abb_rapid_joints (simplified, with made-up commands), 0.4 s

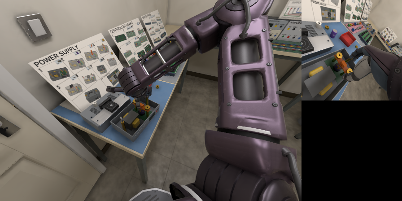R joints 133 38 -137 130 74 -77 129, 444 -184 121, 0 1 -100, 74 -67 0, 49, tips 13 8 105, 20 70 105, 5 70 105, -9 34 55, -18 33 50. Torso joints 601. Base. Head -31 46. Camera 120 -44 483, 60 -36 -72, -51 -86 0
MoveAbsJ [133.2,37.6,-137.0,130.1,73.6,-77.4,129.0], v10, fine, tool0;
g_MoveTo 48.9;
Set_thumb [12.6,8.4,104.5];
Set_index [20.1,70.3,105.2];
Set_middle [5.5,69.5,105.4];
Set_ring [-8.6,34.3,55.0];
Set_little [-18.3,32.9,50.2];
Set_torso [600.9];
Set_base [0.0,0.0,0.0];
Set_head [-30.8,45.7];

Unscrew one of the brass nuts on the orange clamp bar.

MoveAbsJ [136.1,26.8,-146.5,124.6,90.1,-76.5,149.9], v150, fine, tool0;
g_MoveTo 48.8;
Set_thumb [12.6,8.1,104.5];
Set_index [20.1,70.2,105.2];
Set_middle [5.5,69.3,105.3];
Set_ring [-8.7,34.3,54.4];
Set_little [-18.1,33.0,50.3];
Set_torso [600.0];
